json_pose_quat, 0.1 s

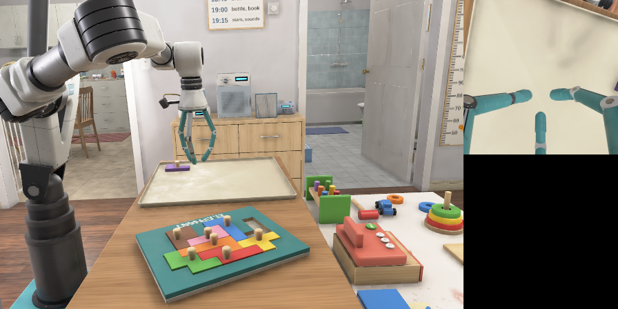R 489 -74 87, 0 0 -100, 23 97 0, 28, tips 0 -20 200, 18 11 200, -18 10 200. Base. Camera 545 -1063 366, 5 96 -27, 100 -6 -4
{"arm": {"position": [0.489, -0.074, 0.087], "rotation": [0.001, -0.117, -0.993, -0.001], "gripper": 0.028, "thumb": [0.000, -0.020, 0.200], "index": [0.018, 0.011, 0.200], "middle": [-0.018, 0.010, 0.200]}, "base": [0.000, 0.000, 0.000]}

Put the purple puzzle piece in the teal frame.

{"arm": {"position": [0.461, -0.010, 0.087], "rotation": [0.002, -0.177, -0.984, -0.001]}}
